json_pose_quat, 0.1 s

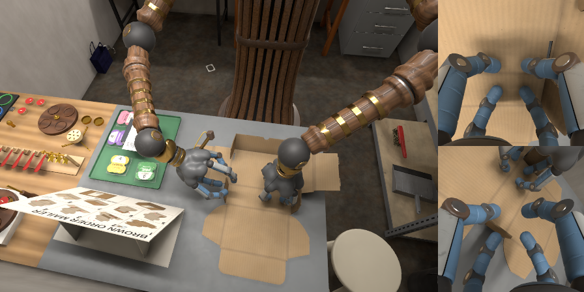R 761 -106 106, 1 74 -67, 100 -2 0, 50, tips 0 -35 179, 35 0 179, 0 35 179, -37 0 180. L 734 76 21, 0 1 -100, -70 71 0, 48, tips 0 34 179, 34 0 179, 0 -33 179, -34 -1 179. Base. Camera 1058 -46 862, -49 -12 -86, -18 98 -4
{"right": {"position": [0.761, -0.106, 0.106], "rotation": [0.284, -0.651, -0.641, -0.291], "gripper": 0.050, "thumb": [0.000, -0.035, 0.179], "index": [0.035, 0.000, 0.179], "middle": [0.000, 0.035, 0.179], "ring": [-0.037, 0.000, 0.180]}, "left": {"position": [0.734, 0.076, 0.021], "rotation": [0.003, -0.378, 0.926, 0.003], "gripper": 0.048, "thumb": [0.000, 0.034, 0.179], "index": [0.034, 0.000, 0.179], "middle": [0.000, -0.033, 0.179], "ring": [-0.034, -0.001, 0.179]}, "base": [0.000, 0.000, 0.000]}

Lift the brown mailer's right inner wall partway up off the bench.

{"right": {"position": [0.762, -0.120, 0.113], "rotation": [0.289, -0.650, -0.639, -0.294], "middle": [0.000, 0.034, 0.179], "ring": [-0.035, 0.000, 0.179]}, "left": {"position": [0.731, 0.074, 0.010], "rotation": [0.001, -0.376, 0.927, -0.001], "gripper": 0.056, "thumb": [0.000, 0.036, 0.180], "index": [0.039, -0.002, 0.181], "middle": [0.001, -0.039, 0.181], "ring": [-0.036, -0.002, 0.180]}}
